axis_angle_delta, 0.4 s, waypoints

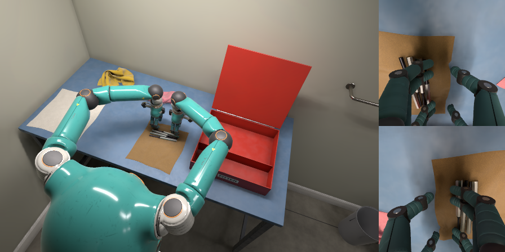R 568 -47 31, 2 0 -100, -100 -1 -2, 29, tips 0 -24 145, 12 22 146, -12 22 146. L 563 64 31, 2 -1 -100, 100 0 2, 31, tips 0 25 145, 12 -23 147, -12 -23 147. Base. Camera -148 -302 1053, 59 16 -79, 35 -94 7

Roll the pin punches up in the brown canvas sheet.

right position: 0.0 0.0 -1.6; rotation: 0.04 -1.00 0.01 0.7; gripper: 2.9; thumb: 0.0 0.0 0.0; index: 0.0 0.0 0.0; middle: 0.0 0.0 0.0
left position: 0.0 0.0 -1.6; gripper: 2.9; thumb: 0.0 -0.1 0.1; index: 0.0 0.1 -0.1; middle: 0.0 0.1 -0.1
base: 0.0 0.0 0.0
